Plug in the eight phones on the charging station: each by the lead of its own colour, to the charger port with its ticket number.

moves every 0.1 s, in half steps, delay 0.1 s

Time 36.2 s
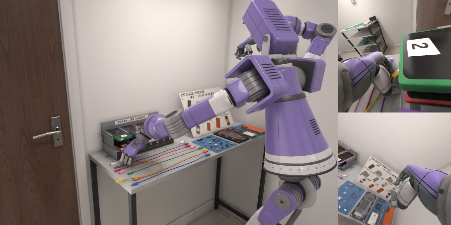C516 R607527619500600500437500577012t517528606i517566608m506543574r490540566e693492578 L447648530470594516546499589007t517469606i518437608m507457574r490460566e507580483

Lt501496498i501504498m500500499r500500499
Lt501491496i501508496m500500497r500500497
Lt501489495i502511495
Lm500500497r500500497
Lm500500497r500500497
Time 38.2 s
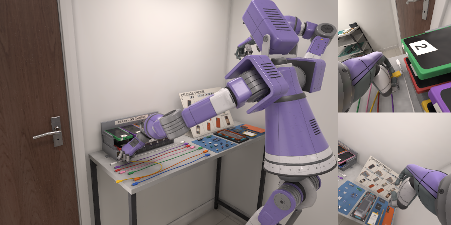C516 R607527620500600500437500577012t517528606i517566608m506543574r490540566e694492578 L447644530478594527575499566004t517466606i518439608m507455563r490457556e505575469

L500496500500524500500
L500498500500516500500
L500500500500510500500
hold
hold
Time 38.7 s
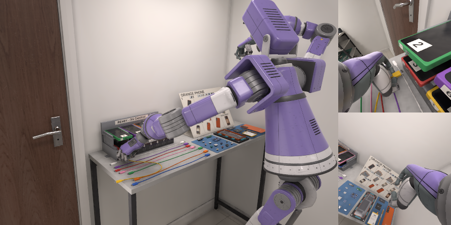C516 R607527619500600500437500577012t517528606i517566608m506543574r490540566e693492578 L447643530481594529582499557004t517466606i518439608m507455563r490457556e504573465

hold
L496500505501502498500
L490502509499504497500t500495498
L490500511i501506498
L493500508
L494500506500496500500
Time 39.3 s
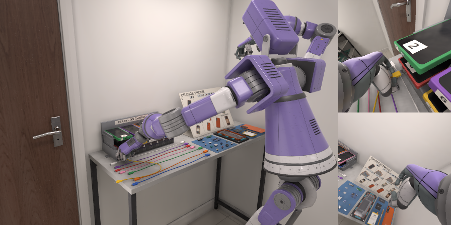C516 R607527620500600500437500577012t517528606i517566608m506543574r490540566e693492578 L445643532483594529583498555004t517466606i518440608m507455563r490457556e504574467

L495500507500494500500
hold
Lt502493497i501507496
Lt502492496i501508495
Lt502490496i502509495
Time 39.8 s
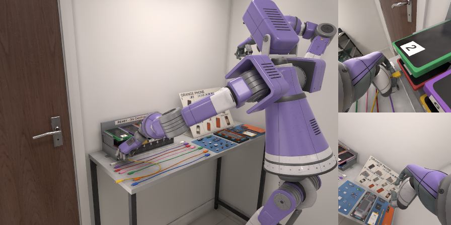C516 R607527619500600500437500577012t517528606i517566608m506543574r490540566e693492578 L445643533482594528582498558004t516466606i518440608m507455563r490457556e504574469

Lt503487494i503512493
Lt504481489i504518489
L498500506500498500500t504480488i503519487
L497500508500496500500t504479488
L495498507500496500500
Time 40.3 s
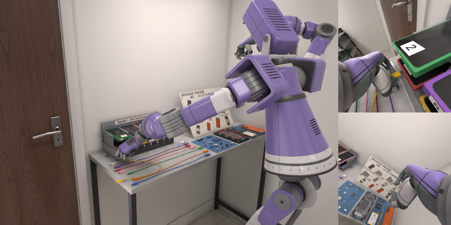C516 R607527619500600500437500577012t517528606i517566608m506543574r490540566e693492578 L445644533482594527581498559003t516466606i519440608m507455563r490457556e504575470

L495498509502496501500
L494498511502496501500
hold
hold
hold
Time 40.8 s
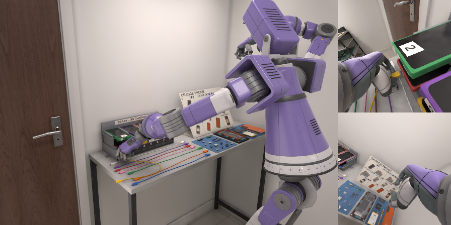C516 R607527619500600500437500577012t517528606i517566608m506543574r490540566e693492578 L445644533481594527579498561003t515466606i519440608m507455563r490457556e505575471

hold
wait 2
L497498503500506500500t505481489i503519488
L498498499500510500500i503518489
L501500496500510500500t505482490i503517489
L504500495500508500500
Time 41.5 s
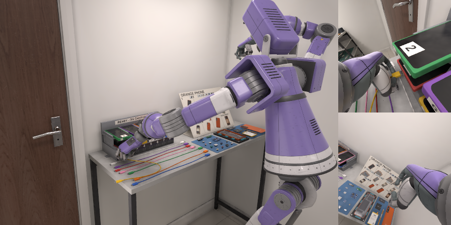C516 R607527619500600500437500577012t517528606i517566608m506543574r490540566e693492578 L445643533482594528582499557003t516466606i519440608m507455563r490457556e504574469

L502502494t503484492i502515491
L499504496500502500500t502489494i502511494m500499499r500499499
L497502501t501493497i500508496
L496500505500498500500
L495498507500494500500
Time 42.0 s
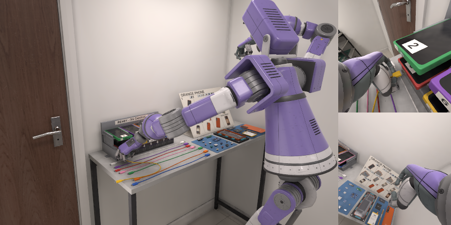C516 R607527619500600500437500577012t517528606i517566608m506543574r490540566e693492578 L445644532483594528583499556004t517466606i518440608m507454562r490456555e504574468

L496498505500494500500m500501501r500501501
L495498507500494500500t502490495i502509495
L495500509500494500500t503488494i502511494
Lt503487493i502512493
L495498507502498501500t504485493i503514492
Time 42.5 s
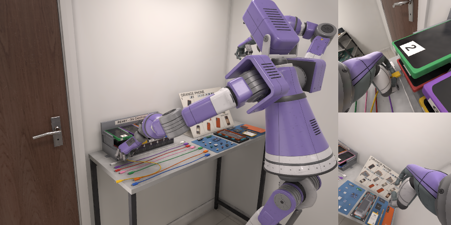C516 R607527619500600500437500577012t517528606i517566608m506543574r490540566e693492578 L445644533481594527580499560003t516466606i518440608m507455563r490457556e505575471

Lt504484492i503515491
Lt504483491i503516491
hold
hold
L498500506500506500500i502517490
